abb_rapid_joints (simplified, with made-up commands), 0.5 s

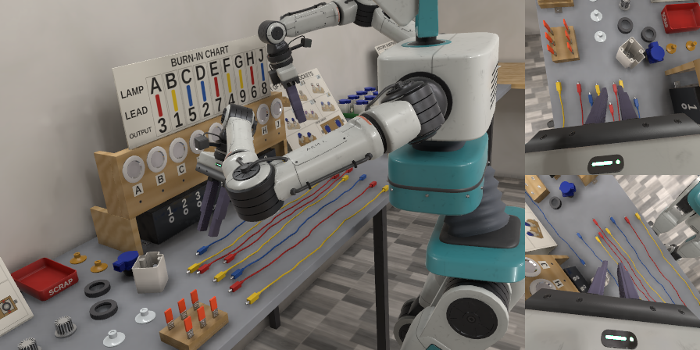R joints 122 24 -115 85 118 -98 17, 461 -186 1029, -14 -23 -96, -58 81 -11, 24. L joints 67 45 -66 109 -128 110 -48, 496 290 892, 24 34 -91, 96 -21 17, 24. Torso joints 334. Base. Camera -138 1121 1393, 47 -81 -35, -88 -46 -11
T_ROB_R: MoveAbsJ [122.1,24.3,-115.3,85.2,118.0,-98.5,17.3], v10, fine, tool0;
T_ROB_R: g_MoveTo 23.6;
T_ROB_L: MoveAbsJ [66.5,44.8,-66.3,109.0,-127.5,110.2,-47.7], v10, fine, tool0;
T_ROB_L: g_MoveTo 24.2;
Set_torso [333.8];
Set_base [0.0,0.0,0.0];

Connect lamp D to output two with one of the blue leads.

T_ROB_R: MoveAbsJ [115.6,30.2,-122.2,88.2,105.0,-95.6,-4.9], v300, fine, tool0;
T_ROB_L: MoveAbsJ [76.6,30.8,-81.2,90.4,-124.7,109.2,-45.0], v150, fine, tool0;
